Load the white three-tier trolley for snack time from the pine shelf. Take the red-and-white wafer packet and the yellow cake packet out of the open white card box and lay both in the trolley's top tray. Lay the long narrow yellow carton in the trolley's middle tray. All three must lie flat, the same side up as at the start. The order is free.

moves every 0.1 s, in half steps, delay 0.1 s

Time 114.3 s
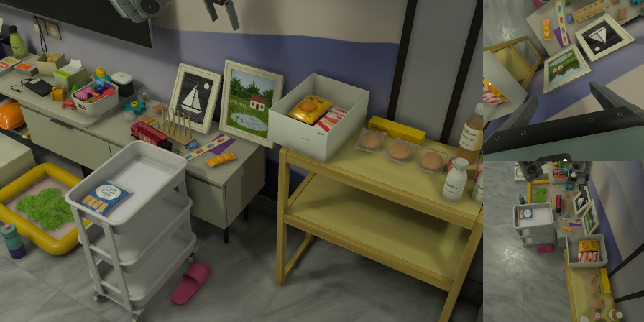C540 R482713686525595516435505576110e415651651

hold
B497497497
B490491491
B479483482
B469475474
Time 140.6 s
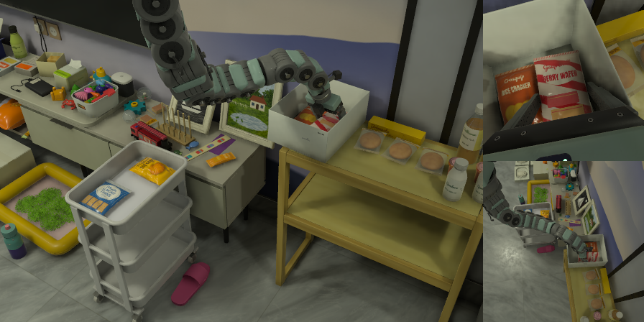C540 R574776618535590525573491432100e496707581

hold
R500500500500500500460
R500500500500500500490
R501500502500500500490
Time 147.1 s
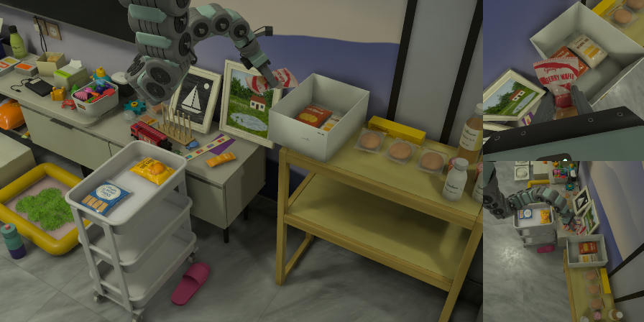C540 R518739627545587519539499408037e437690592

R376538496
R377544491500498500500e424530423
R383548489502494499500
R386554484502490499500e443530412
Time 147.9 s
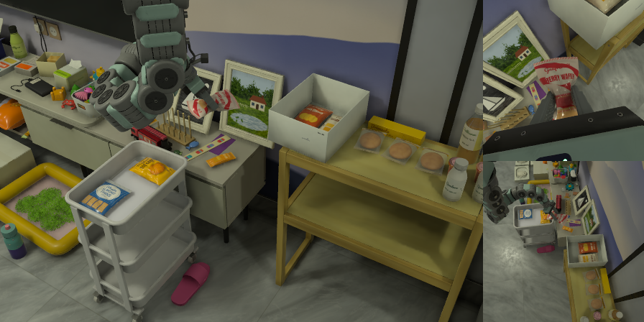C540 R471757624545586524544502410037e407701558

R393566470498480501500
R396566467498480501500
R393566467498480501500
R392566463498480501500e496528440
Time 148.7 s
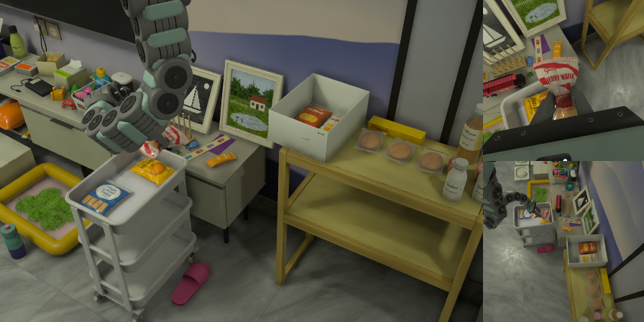C540 R423787608537587533569498428037e402712530

R414566429489480499500
R419568427487478500500
R430574430487480500500
R441584440490484501500
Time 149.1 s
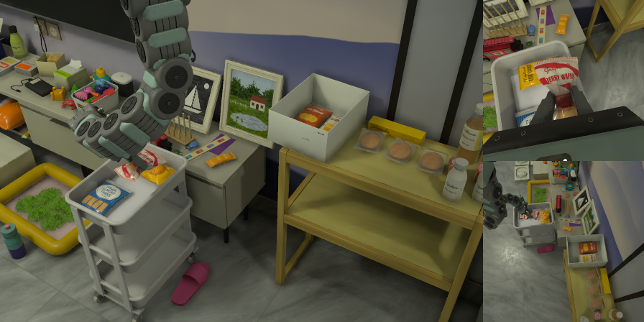C540 R404802594533589532579493439037e400715522

R460590463493490501500
R480590483497494503500
R493586501
R500578503
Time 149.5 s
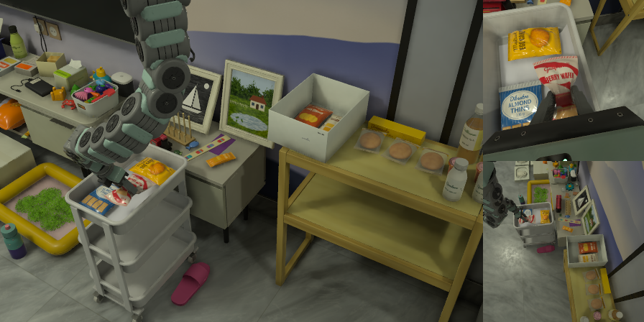C540 R396818584532589531583488446037e400724525

R501560504
R500544506
R498534501
R501526502
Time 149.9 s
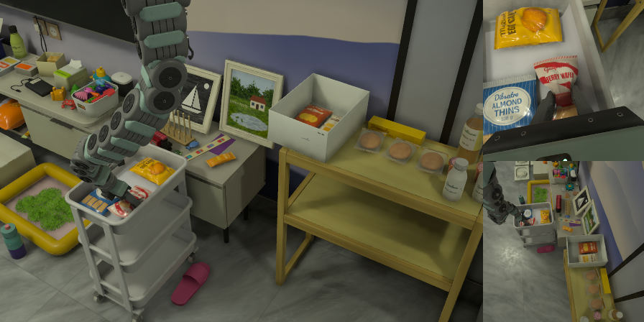C540 R395834584531590532584489447037e402730533

R500514503
hold
hold
R499502498
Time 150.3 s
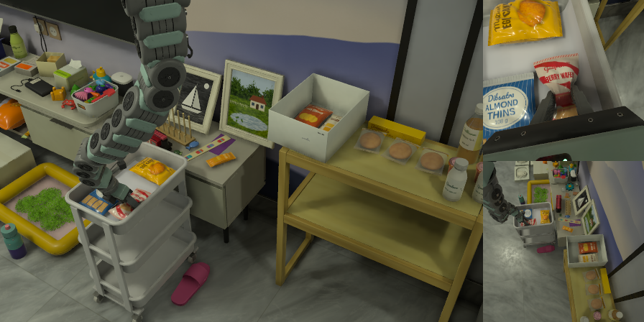C540 R396838585531590531584490447037e403731537

hold
hold
hold
hold
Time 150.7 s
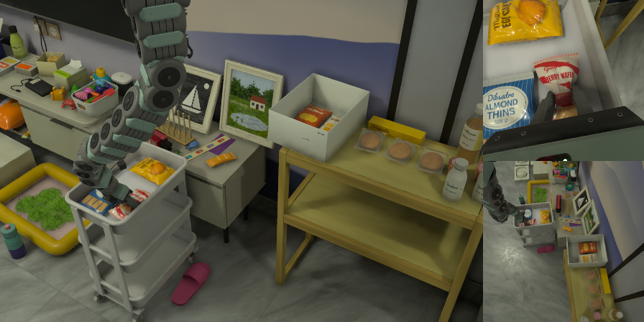C540 R395838584531590531584490447037e403731537

hold
hold
hold
hold
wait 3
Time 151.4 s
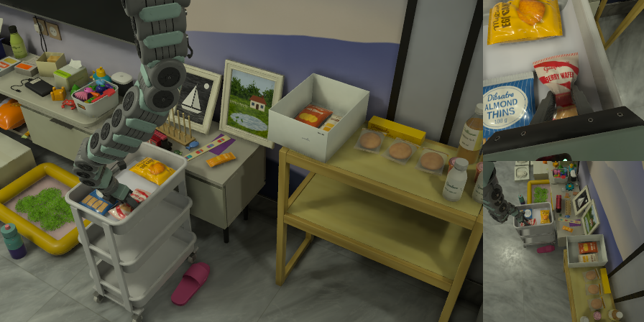C540 R395838584531590531584490447037e403731537

hold
hold
hold
hold
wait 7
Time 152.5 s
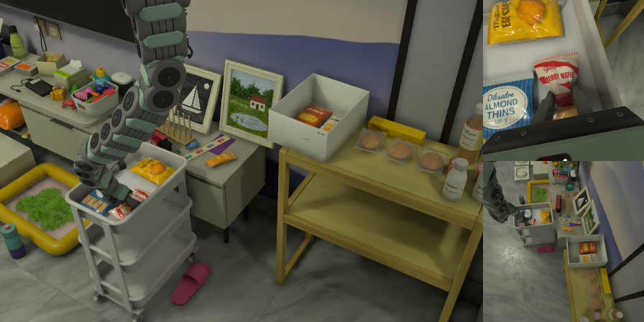C540 R395838584531590531584490447037e403731537

hold
hold
hold
hold
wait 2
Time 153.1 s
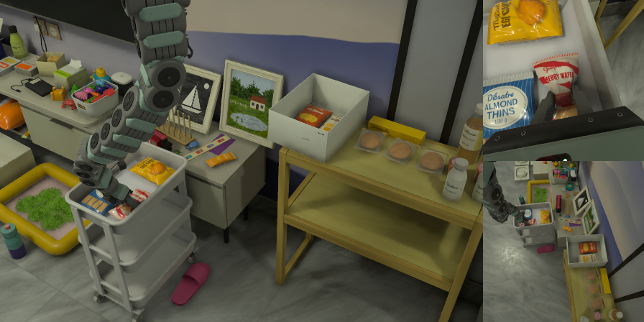C540 R395838584531590531584490447037e403731537

hold
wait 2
R500500500500500500540
R500500500500500500540
R500500500500500500540
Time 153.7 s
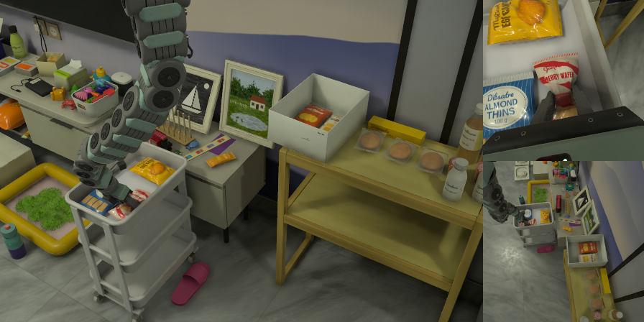C540 R395838584531590531584490447037e403731537

R500500500500500500540
R500500500500500500535
hold
hold
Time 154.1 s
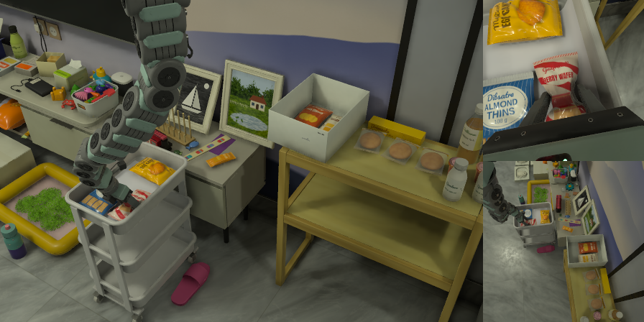C540 R395838584531590531584490447065e403731537

hold
R502498499
R499480496
R495460494
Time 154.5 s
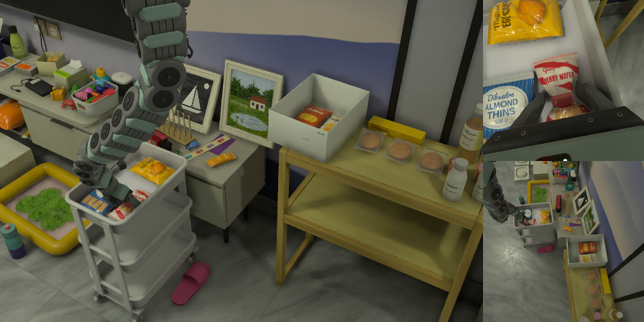C540 R395838584531590531584490447082e403731537

R491436489
R492418488
R497396490502500499500
R501382502507498499500
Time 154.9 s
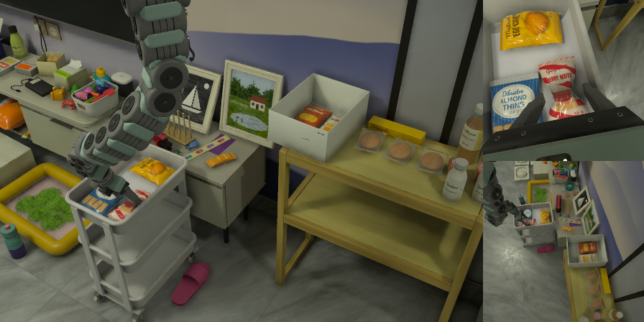C540 R394825582530591530584490447082e401725526

R515390521513498500500
R528412534514496498500
R529436541513496500500
R523458533511496501500
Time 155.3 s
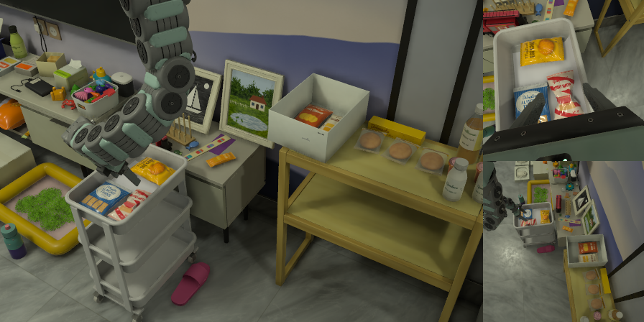C540 R397803585527589536585495448082e400714514

R510480518
R505492506
R501498504
hold
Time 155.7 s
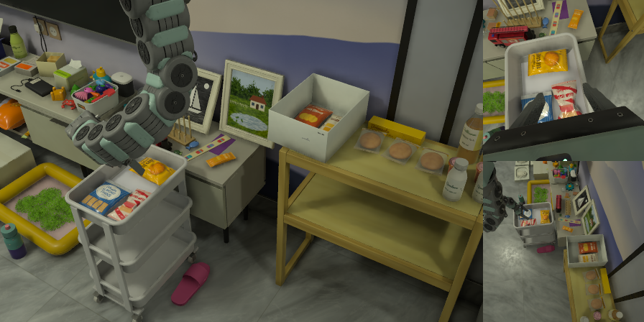C540 R400798590525588540586498450082e402712513

hold
hold
B506499494
B518498481
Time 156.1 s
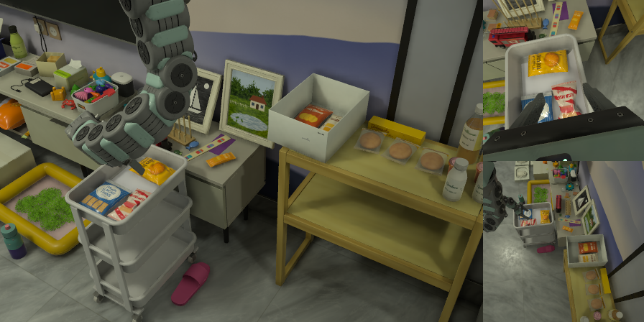C540 R400798590526588541586498450082e402712513

B533497466
B546495454
B552493447
B552493447
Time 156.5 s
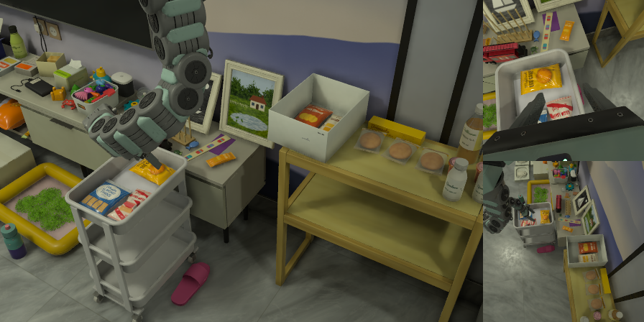C540 R414798598529588539582498443082e413712523

B546494453
B534496464
B519498480
hold
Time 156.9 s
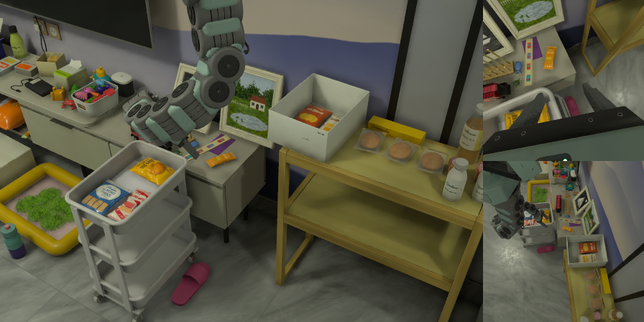C540 R449798612535588534572498431082e432712536

hold
hold
hold
hold
